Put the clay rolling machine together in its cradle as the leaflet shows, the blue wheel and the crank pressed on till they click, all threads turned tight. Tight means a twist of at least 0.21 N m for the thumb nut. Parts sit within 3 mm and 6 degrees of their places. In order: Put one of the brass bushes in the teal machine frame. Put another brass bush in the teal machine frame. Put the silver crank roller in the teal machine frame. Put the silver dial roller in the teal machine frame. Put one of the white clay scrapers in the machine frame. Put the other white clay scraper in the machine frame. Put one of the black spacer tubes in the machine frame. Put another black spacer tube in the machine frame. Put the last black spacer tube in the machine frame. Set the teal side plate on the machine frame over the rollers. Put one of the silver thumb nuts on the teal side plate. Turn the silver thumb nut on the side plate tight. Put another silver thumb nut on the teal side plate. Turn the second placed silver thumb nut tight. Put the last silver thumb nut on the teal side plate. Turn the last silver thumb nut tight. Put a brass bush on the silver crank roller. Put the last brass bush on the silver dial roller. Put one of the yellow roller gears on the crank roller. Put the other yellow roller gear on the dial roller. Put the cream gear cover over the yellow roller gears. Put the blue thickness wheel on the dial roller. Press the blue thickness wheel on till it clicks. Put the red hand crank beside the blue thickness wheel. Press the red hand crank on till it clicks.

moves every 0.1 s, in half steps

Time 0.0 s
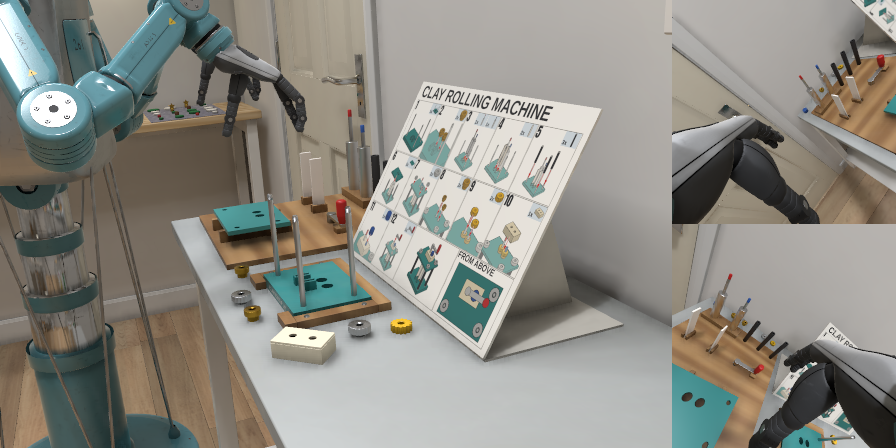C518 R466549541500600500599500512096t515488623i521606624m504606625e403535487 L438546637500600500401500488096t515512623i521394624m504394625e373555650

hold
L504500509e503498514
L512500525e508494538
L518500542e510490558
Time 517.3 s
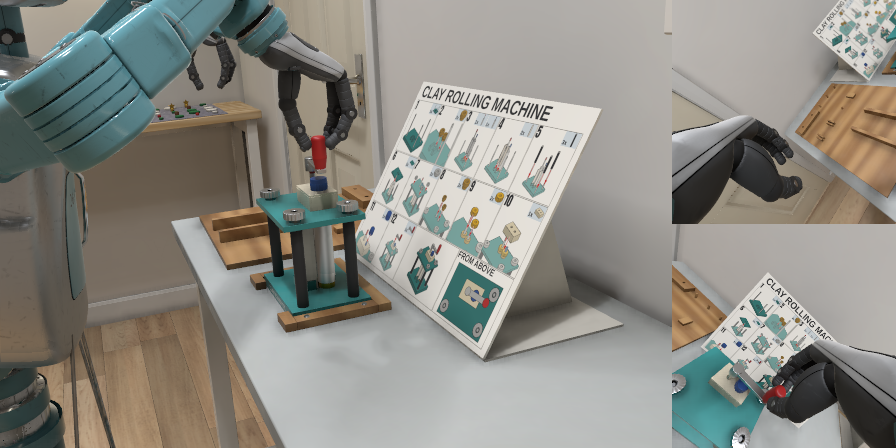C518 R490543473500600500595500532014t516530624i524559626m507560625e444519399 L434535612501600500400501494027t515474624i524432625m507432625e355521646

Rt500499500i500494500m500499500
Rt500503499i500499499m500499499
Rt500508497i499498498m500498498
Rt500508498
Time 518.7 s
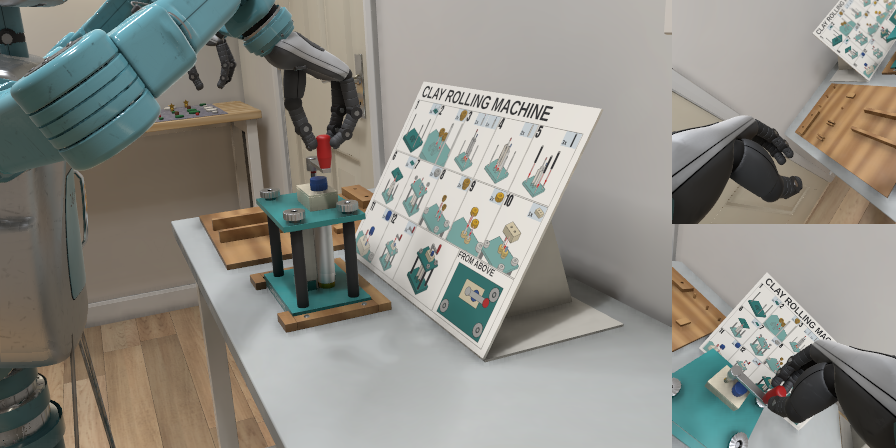C518 R492543473500600500595500532011t515531624i524557625m506559625e445518400 L434535612501600500400501494027t515474624i524432625m507432625e355521646

hold
Rt502505499i499498499
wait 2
Rt501503500i500499500m500499500
Rt500501500i500500501m500501500
Rt500499500i500501500
Rt500498500i500502500m500502500
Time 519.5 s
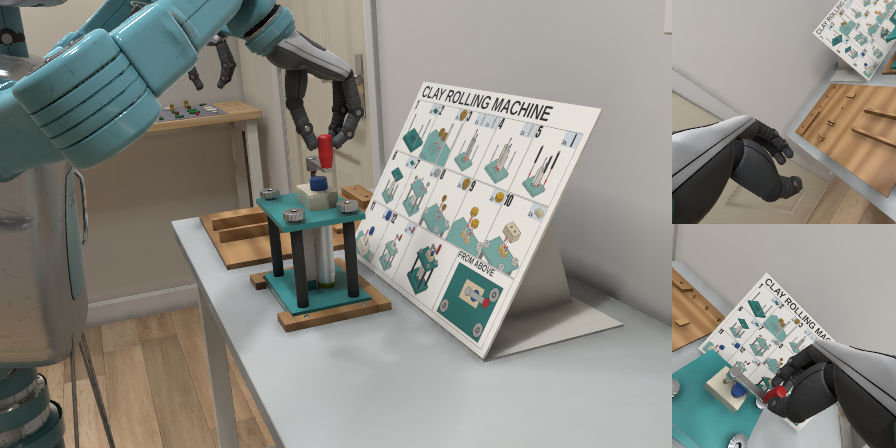C518 R492543473500600500595500532014t514530624i524558626m506560625e445518400 L434535612501600500400501494027t515474624i524432625m507432625e355521646

Rt500498500m500502500
Rt500497500i500503500m500503500
Rt500492500i500512500m500509500
Rt501494500m500509500
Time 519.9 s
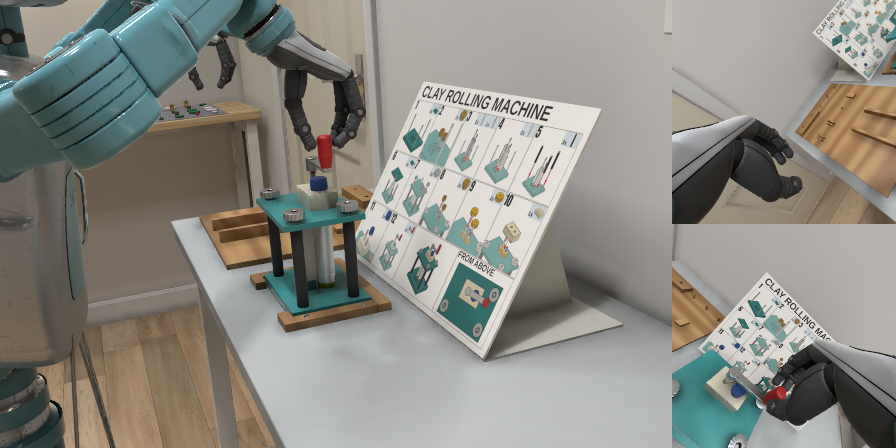C518 R492543473500600500595500532023t514526624i524563626m506565625e445518400 L434535612501600500400501494027t515474624i524432625m507432625e355521646

hold
hold
hold
hold
R500490500
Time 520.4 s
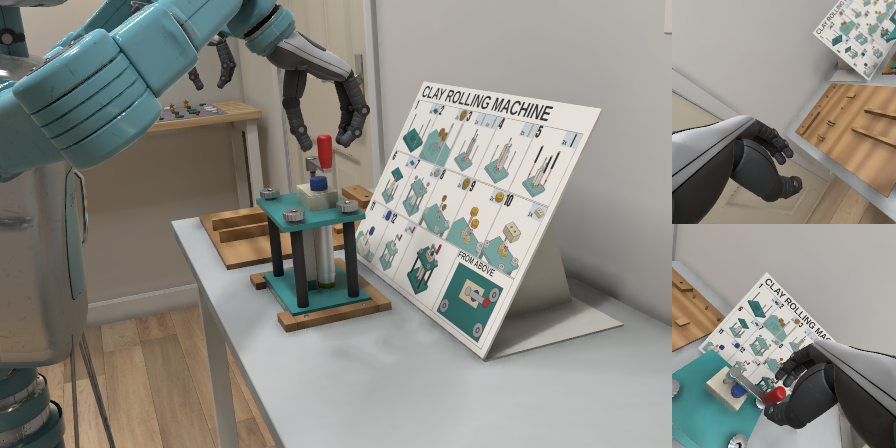C518 R492543473500600500595500532034t515522624i524571626m506571625e445518400 L434535612501600500400501494027t515474624i524432625m507432625e355521646

R500472500
R500462500
R500462500
R500470500501500502500
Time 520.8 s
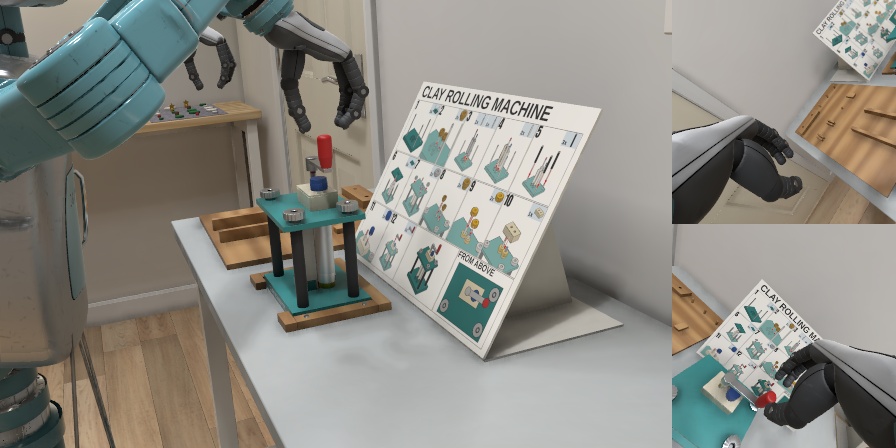C518 R492537473500600500595500532034t515522624i524571626m506571625e446516402 L434535612501600500400501494027t515474624i524432625m507432625e355521646

hold
hold
hold
hold
hold
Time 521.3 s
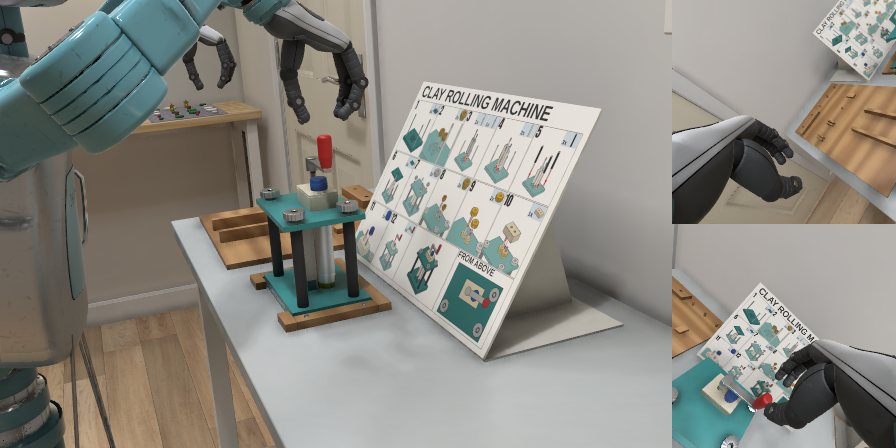C518 R492534473500600500595500532034t515522624i524571626m506571625e446515402 L434535612501600500400501494027t515474624i524432625m507432625e355521646

R498494490503500501500t500495500i500506500m500505500
R494494474507500502500t500492500i500508500m500508500
R491514448517500504500
R486540424527500509500
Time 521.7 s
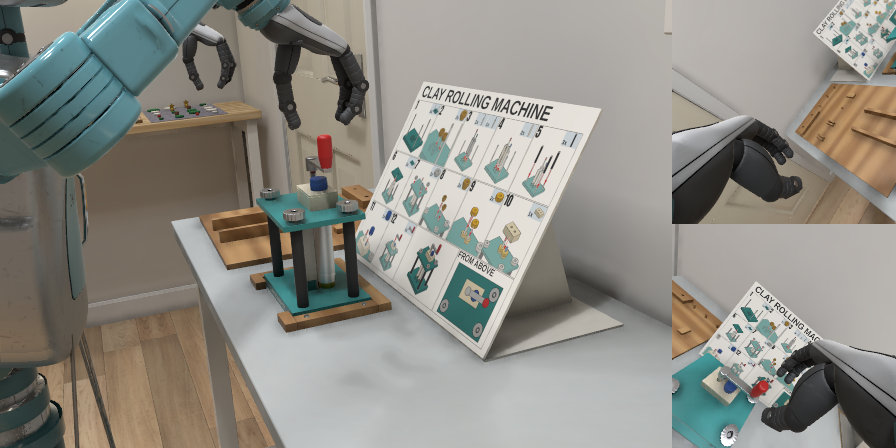C518 R491535468498600506595500532047t515516624i524578626m506578625e441519397 L434535612501600500400501494027t515474624i524432625m507432625e355521646

R483558412532500511500
R481568413532500511500
R485582427525500510500e400554457
R489594444517500506500e420546475 Le503504503
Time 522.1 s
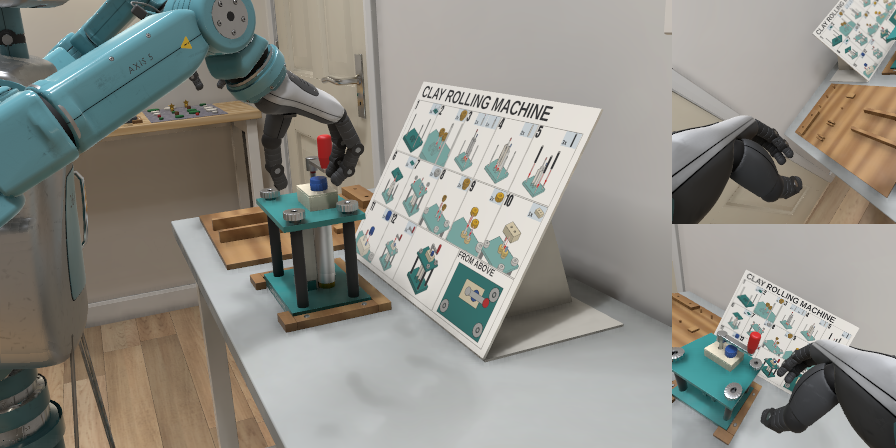C518 R487552450490595530595500532049t515514624i524579626m506579625e419532384 L434535612501600500400501494027t515474624i524432625m507432625e355521646

R496602467510500503500e440530484
R498604484e460516490
R498602494e476510494
R499592498e489506498
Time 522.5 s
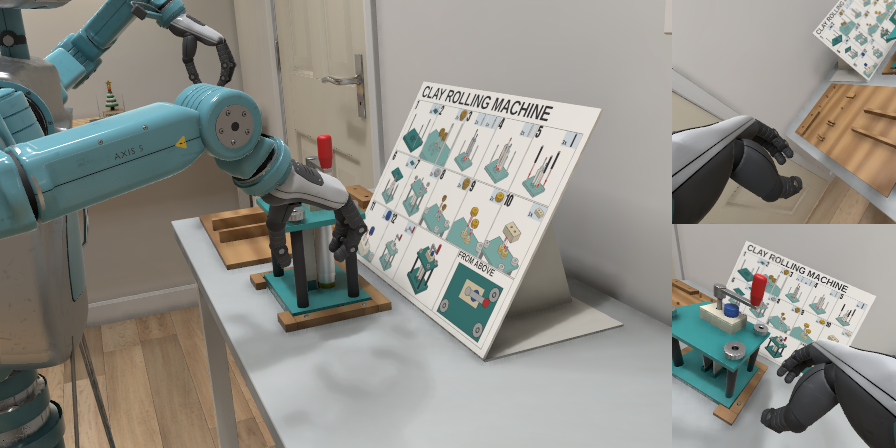C518 R486574446489594533595500532049t515514624i524579626m506579625e409537382 L434535612501600500400501494027t515474624i524432625m507432625e356522646

R500572500e495504498
R498550501
R500524500
hold
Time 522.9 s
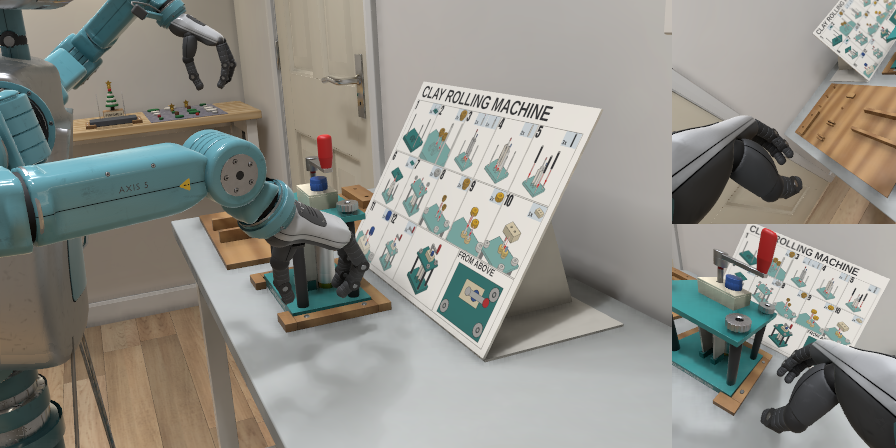C518 R486583446489594532595500532049t515514624i524579626m506579625e408537382 L434535612501600500400501494027t515474624i524432625m507432625e356522646

R500500500
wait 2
B497500500
B488500500
B475500500
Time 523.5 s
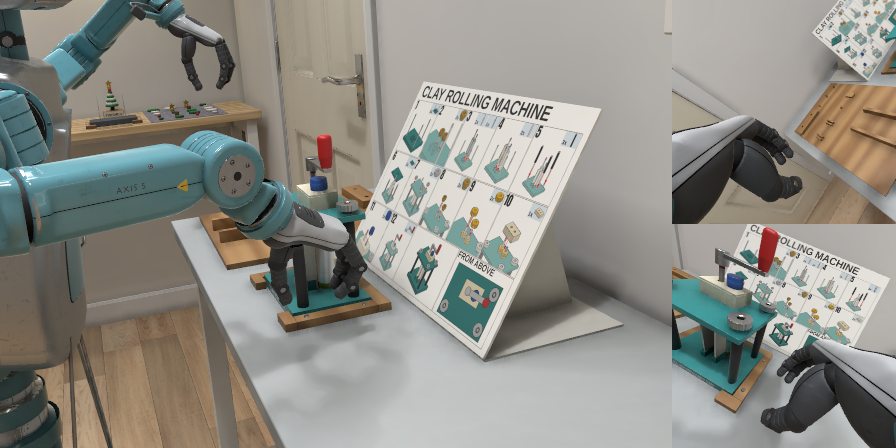C518 R485584446489594532595500532049t515514624i524579626m506579625e406537382 L433536611500600500400500494027t515474624i524432625m507432625e354522645

B463500500
B453500500
B445500500
B440500500
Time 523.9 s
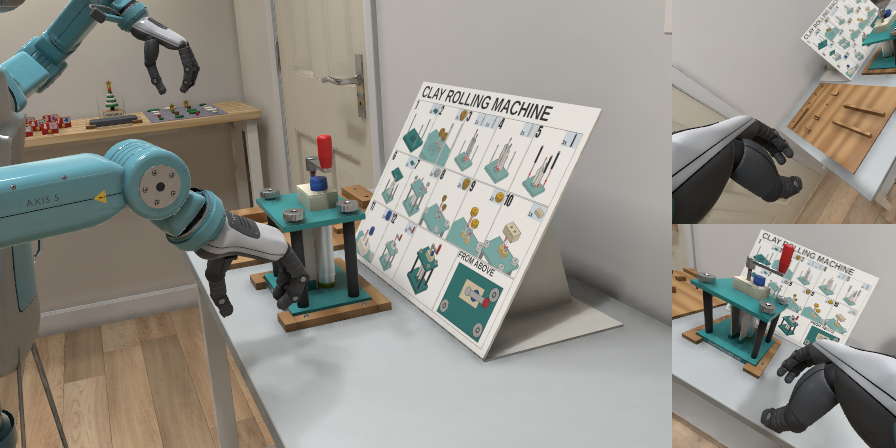C518 R466583440489594532595500532049t515514624i524579626m506579625e387537375 L413535605500600500400500494027t515474624i524432625m507432625e335522639

B439499500
B441499500
B445500500
B452500500
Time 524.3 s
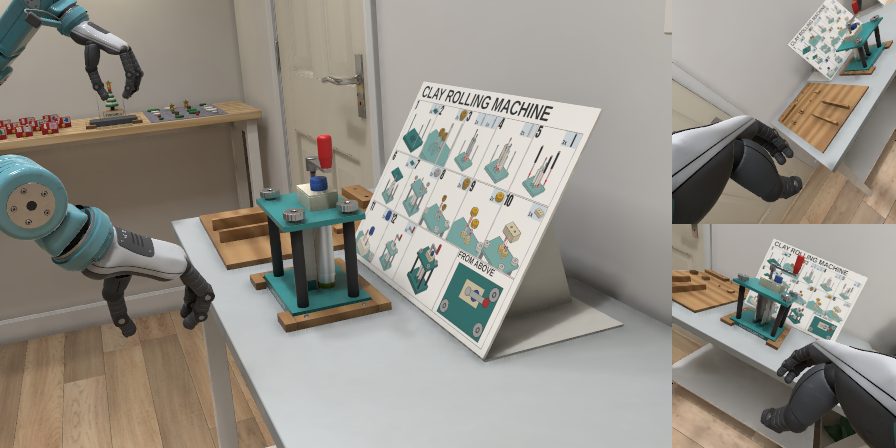C518 R440583431489594532595500532049t515514624i524579626m506579625e362537367 L388535596501600500400501494027t515474624i524432625m507432625e310522630

B461500500
B472500500
B485500500
hold
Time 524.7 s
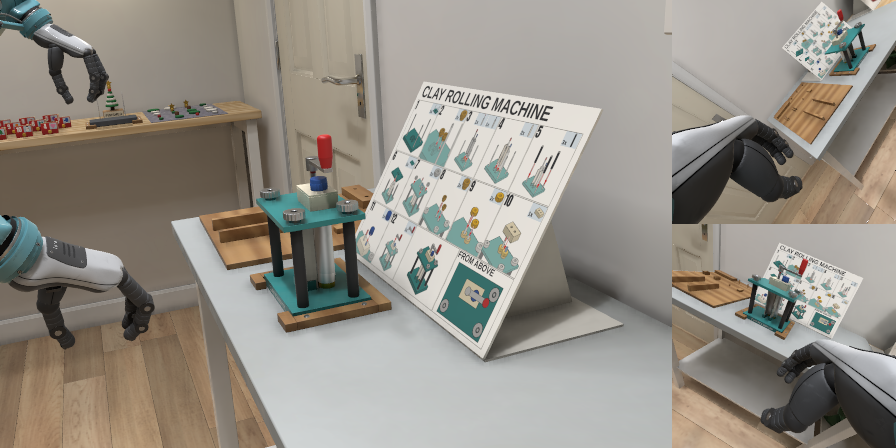C518 R427583427490594532595499532049t515514624i524579626m506579625e349537362 L375535592501600500400501494027t515474624i524432625m507432625e297522626

hold
hold
hold
hold
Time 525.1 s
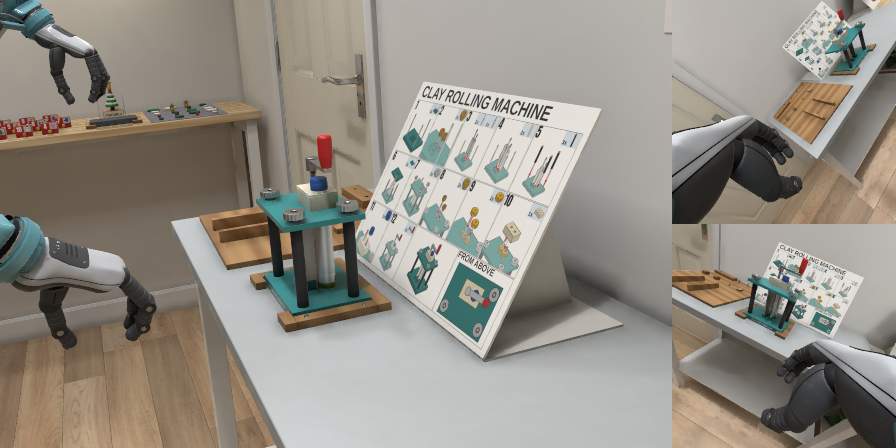C518 R428583427489594532595500532049t515514624i524579626m506579625e350537362 L376535592501600500400501494027t515474624i524432625m507432625e297522626

hold
R507502512500502494500t500503500i500497500m500498500
R514502525501502485500i500499500m500499500
R521502537501504476500t500507500i499497500m500497500
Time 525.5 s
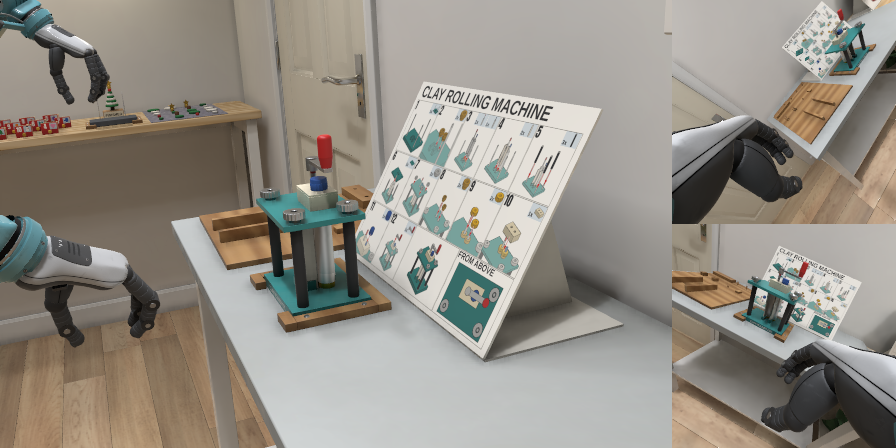C518 R429584429495594533595495531046t515516624i524577626m506578625e351537363 L375535592501600500400501494027t515474624i524432625m507432625e297522626

R526502546502506471500t500503500i500497500m500496500
R529504553502506467500t500503500m500498500
R531506559502506465500t500499500m500498500
R531506559502506465500
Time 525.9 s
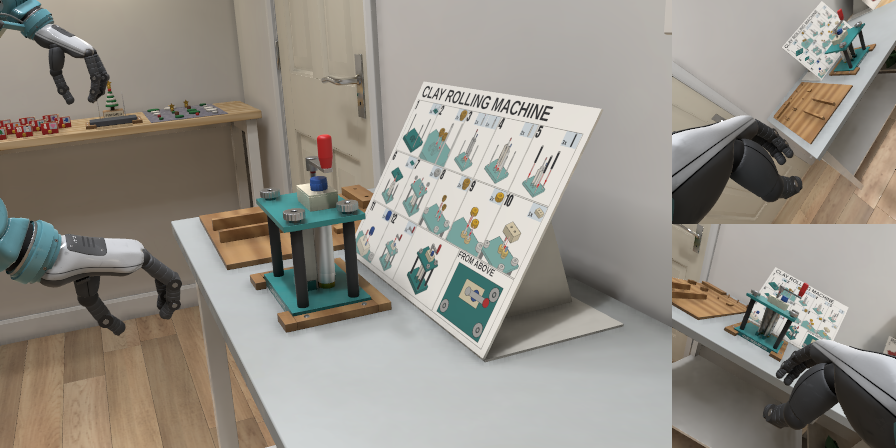C518 R436585440518593533592473527040t515520624i524575626m506575625e357537364 L375535592501600500400501494027t515474624i524432625m507432625e297522626

R530504557503506464500t500499500
R532504556503506463500
R533504558503506463500
R534504560503506463500
